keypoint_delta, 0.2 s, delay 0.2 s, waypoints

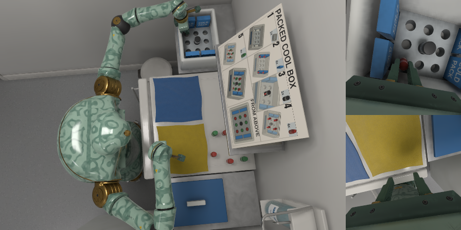R -48 1125 46, 0 100 0, 5 0 -100, 50. L 77 1193 721, 26 97 2, 8 0 -100, 20. Base. Camera 1277, 0 98 21, 100 0 0

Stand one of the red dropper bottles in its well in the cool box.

R500500500500500500500500500 L501507499498500511499500491 B500500500
